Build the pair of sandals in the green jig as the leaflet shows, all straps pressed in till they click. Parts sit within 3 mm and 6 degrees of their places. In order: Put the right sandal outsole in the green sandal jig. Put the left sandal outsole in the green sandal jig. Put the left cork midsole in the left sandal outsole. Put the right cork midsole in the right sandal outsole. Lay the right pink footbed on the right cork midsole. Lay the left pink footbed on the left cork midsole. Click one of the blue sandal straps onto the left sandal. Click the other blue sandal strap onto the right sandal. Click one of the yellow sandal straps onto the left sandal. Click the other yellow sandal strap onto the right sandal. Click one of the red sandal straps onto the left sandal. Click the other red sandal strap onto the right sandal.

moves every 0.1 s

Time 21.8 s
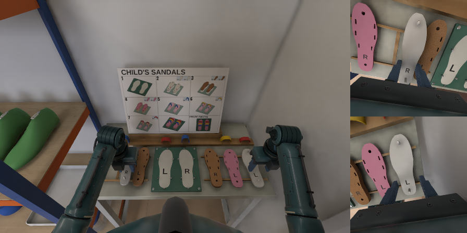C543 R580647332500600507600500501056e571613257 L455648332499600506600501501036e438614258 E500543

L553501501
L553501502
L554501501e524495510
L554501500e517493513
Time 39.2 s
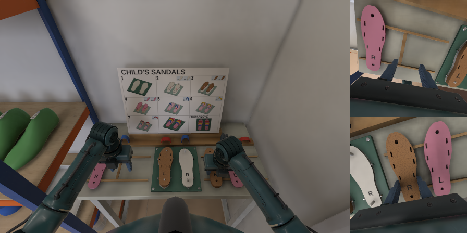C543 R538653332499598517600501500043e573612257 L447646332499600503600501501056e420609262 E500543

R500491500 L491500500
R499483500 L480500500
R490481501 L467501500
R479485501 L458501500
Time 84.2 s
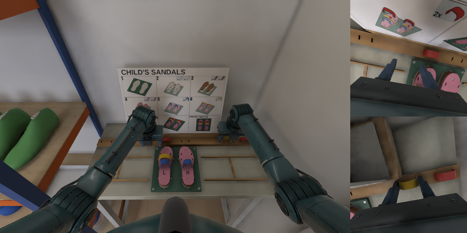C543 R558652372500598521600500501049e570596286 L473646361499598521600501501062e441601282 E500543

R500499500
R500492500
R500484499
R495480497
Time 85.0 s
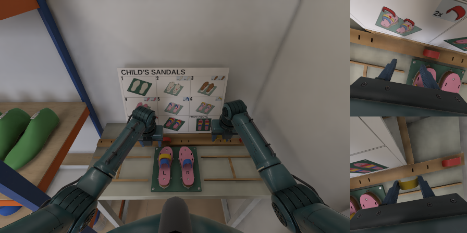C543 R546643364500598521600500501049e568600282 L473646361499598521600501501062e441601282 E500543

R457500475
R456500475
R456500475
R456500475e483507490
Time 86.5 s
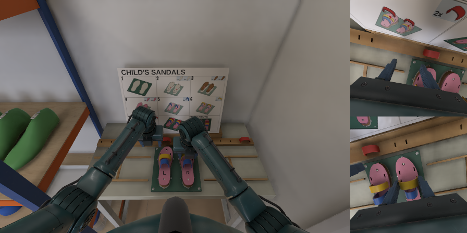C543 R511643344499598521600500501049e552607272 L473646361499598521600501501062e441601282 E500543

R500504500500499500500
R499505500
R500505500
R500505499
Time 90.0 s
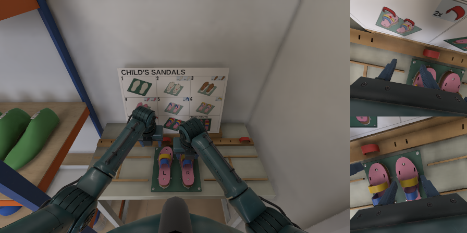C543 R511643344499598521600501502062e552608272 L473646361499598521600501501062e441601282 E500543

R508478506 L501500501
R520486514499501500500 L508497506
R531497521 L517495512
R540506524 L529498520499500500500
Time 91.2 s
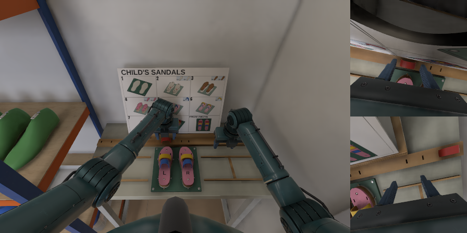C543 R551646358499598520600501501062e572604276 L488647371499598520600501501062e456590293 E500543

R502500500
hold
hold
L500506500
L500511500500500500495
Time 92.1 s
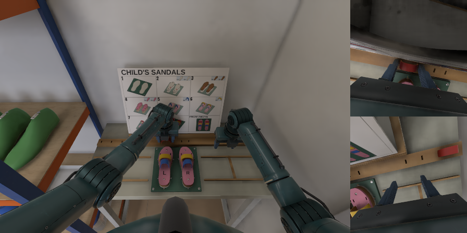C543 R552646358499598520600501501062e572604276 L488652371499598520600501501053e456590293 E500543

hold
hold
hold
L500500500500500500495
hold
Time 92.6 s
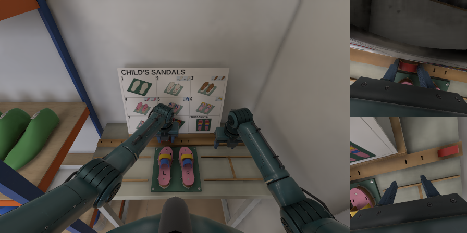C543 R552646358499598520600501501062e572604276 L488652371499598520600501501048e456590293 E500543

L500500500500500500495
hold
hold
hold
L500500500500500500495
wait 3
R499498502501500500500e494502500
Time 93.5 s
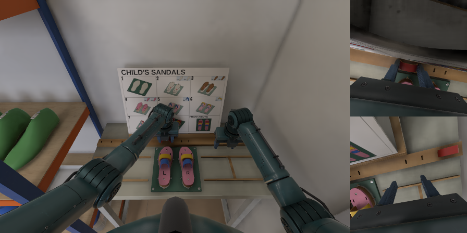C543 R552646358499598520600501501062e572604276 L488652371499598520600501501045e456590293 E500543

R498496505502500500500e483504499
R498497504e473506497
R500500501e467506496
R501503497499500500500e469505495
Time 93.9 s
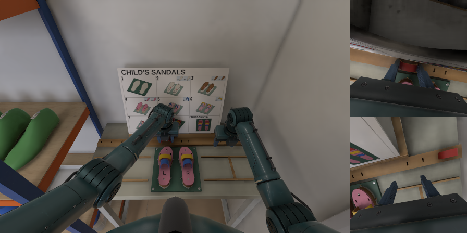C543 R551645360499598522600501501062e562606275 L488652371499598520600501501045e456590293 E500543

R501504495498500500500e476503496
R501503496e487502498
hold
hold
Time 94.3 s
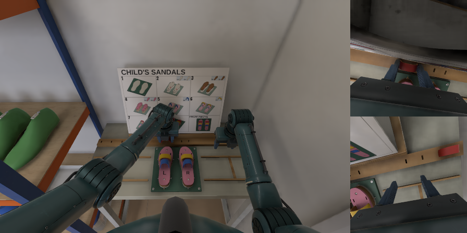C543 R552646358499598520600501501062e555607274 L488652371499598520600501501045e456590293 E500543

hold
R506497503 L500492500
R514494506 L500484499
R526495511 L500480497
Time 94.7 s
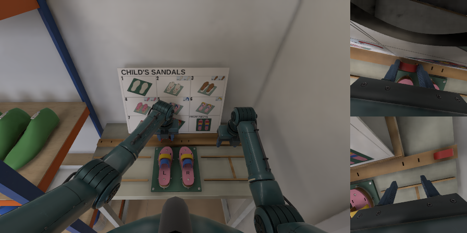C543 R556645360499598520600501501062e557606275 L488648371499598521600501500045e456590292 E500543

R535499515 L500481492
R541500519 L500486480
R542501519 L501493468
R539501517 L501500463500501500500e486524475
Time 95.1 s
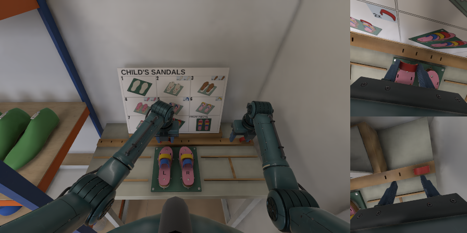C543 R573645368499598520600501501062e565601282 L488642361499598521600501501045e452597287 E500543

R533502515 L500503465e487520477
R521504510 L500504474
R511506505500501499500 L501503484
R504504501 L500501494
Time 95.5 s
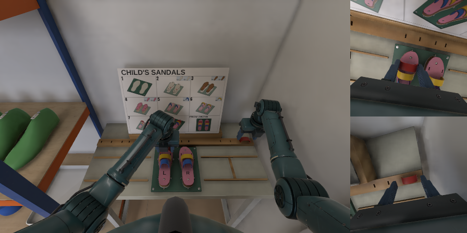C543 R581647371500598520600500500062e570596286 L489644352499598521600501500045e448603279 E500543

hold
R500500500
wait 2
L500502498499500500500
L500504497
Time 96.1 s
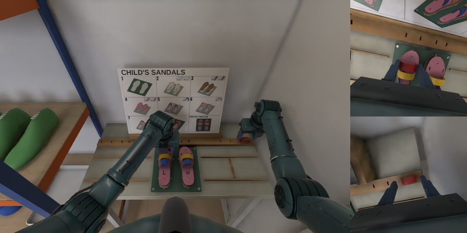C543 R581647371500598520600500500062e570596286 L488644351499598520600501500045e448604279 E500543

L499505498
L499505500
L500505500
L500505500
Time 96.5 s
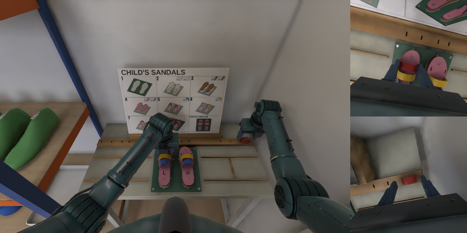C543 R581647371500598520600500500062e570596286 L488646351499598520600501500045e448604278 E500543

hold
hold
hold
L500502500
L500505500
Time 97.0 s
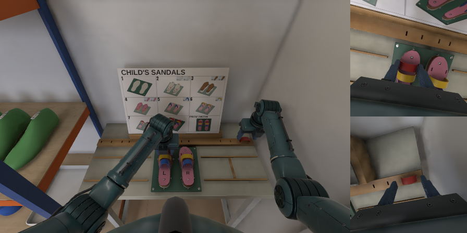C543 R581647371500598520600500500062e570596286 L488647351499598520600501500045e448604278 E500543

L500507500
L500507500
L500508500
L500509500
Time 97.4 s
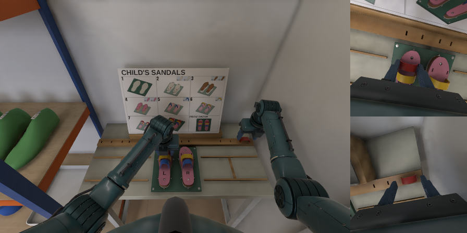C543 R581647371500598520600500500062e570596286 L488649352499598521600501500045e448604278 E500543

L500509500
hold
L500505500
L500501500
L500499500
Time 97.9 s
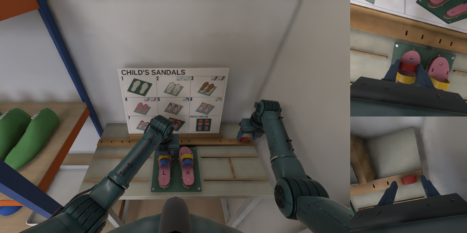C543 R581647371500598520600500500062e570596286 L488648351499598520600501500045e448604278 E500543

L500497500
hold
hold
L500499500
hold
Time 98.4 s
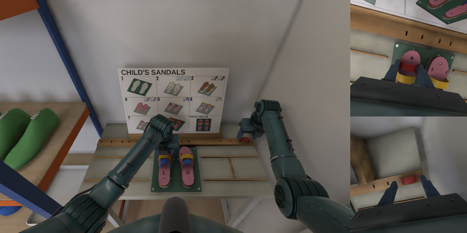C543 R581647371500598520600500500062e570596286 L488648351499598520600501500045e448604278 E500543

hold
hold
L500502500
L500504500500499500513
hold
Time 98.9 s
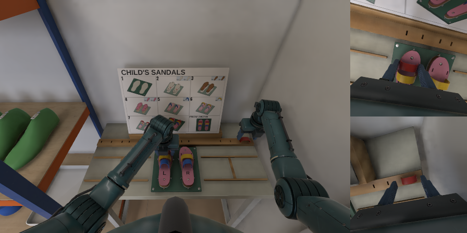C543 R581647371500598520600500500062e570596286 L488649351499598520600501501055e448604278 E500543

hold
hold
R500501500500500500497 L500499500
R500505501501499500500 L500491500
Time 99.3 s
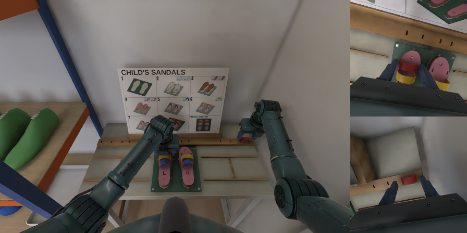C543 R581647371500598520600500500059e570596286 L488648351499598520600501501058e448604278 E500543

R500510502501499501495 L500481500
R501511501 L497477500
R501508501 L492479498
R500505500 L479487493
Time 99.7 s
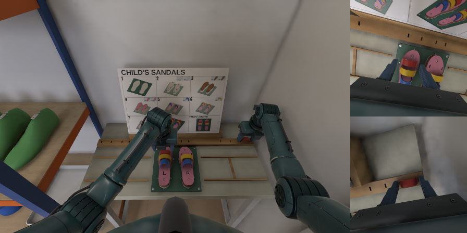C543 R581651372499598521600501501054e570596286 L487640351499598520600501501058e447604279 E500543

R499503500500500500495 L466496488
L456502484
R500500500500500500495 L451504483
L453505484
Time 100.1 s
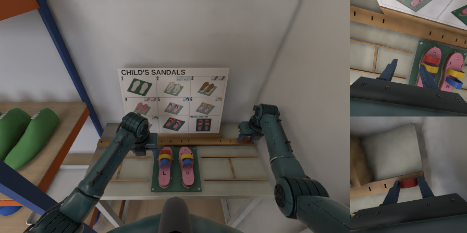C543 R581652372499598521600501501046e570596286 L470639345499598520600501501058e435608271 E500543

R500500500500500500495 L459507486
L473509490
L486509495
L495506498
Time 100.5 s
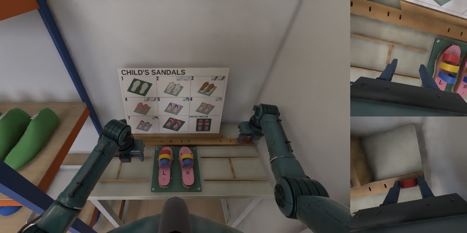C543 R581652372499598521600501501046e570596286 L457643340499598520600501501058e426610264 E500543

hold
hold
hold
R500491500
R499482500
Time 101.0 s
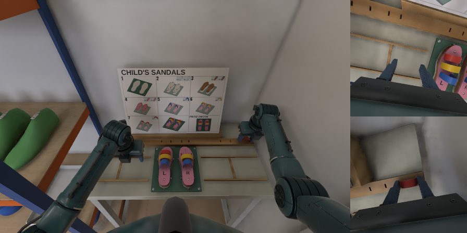C543 R581651372499598521600501501046e570596286 L457643340499598520600501501058e426610264 E500543

R492479498
R482482494
R467490490
R454496486
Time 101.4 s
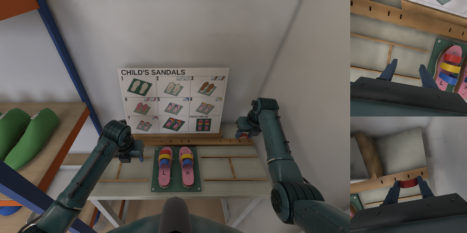C543 R573643370499598521600501501046e566599284 L457643340499598520600501501058e426610264 E500543

R448500484
R447500484
R447501484
R447501484
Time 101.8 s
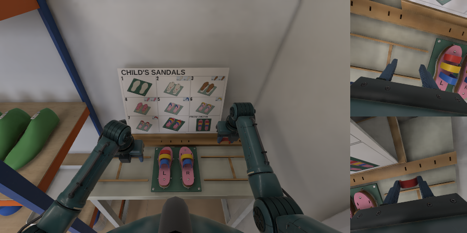C543 R551643363499598521600501501046e555604278 L457643340499598520600501501058e426610264 E500543

R447500484
R448500484
R447500484
R448500485e478501492
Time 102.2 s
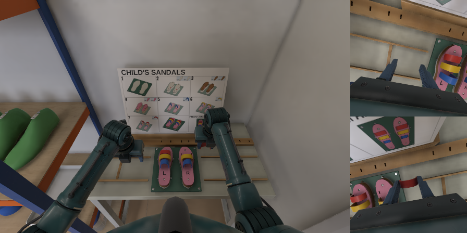C543 R528643356499598521600501501046e544606273 L457643340499598520600501501058e426610264 E500543

R454500487e489500497
R463501489e498500500
R476501492e500500501
R487502496
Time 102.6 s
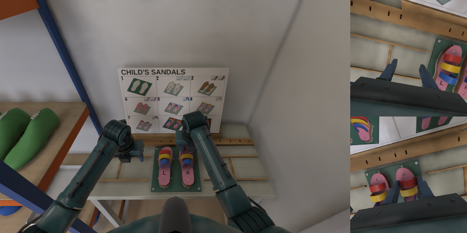C543 R512643351499598521600501501046e541606272 L457643340499598520600501501058e426610264 E500543

hold
hold
hold
hold
hold
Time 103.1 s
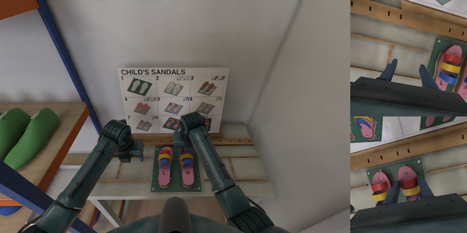C543 R511643351498598521600501501046e541606272 L457643340499598520600501501058e426610264 E500543

R500501500500499499500
R500503500
R500504500
R500505500500500500505
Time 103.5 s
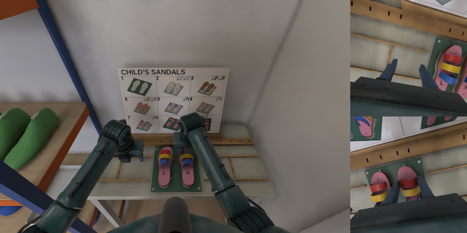C543 R511645351499598521600500502046e541606272 L457643340499598520600501501058e426610264 E500543

R500505500
R500504500
R500503500
hold
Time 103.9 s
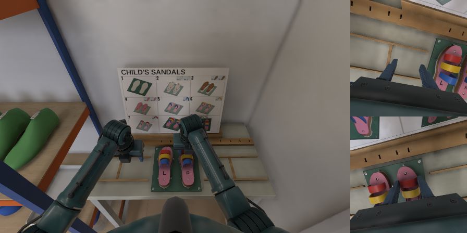C543 R511646351499598521600500502046e541606271 L457643340499598520600501501058e426610264 E500543

hold
hold
R500502500
R500505500
R500507500
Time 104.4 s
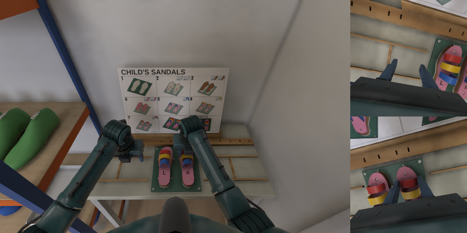C543 R511647351499598521600501502046e541606271 L457643340499598520600501501058e426610264 E500543

R500507500
R500507500
R500509500
hold
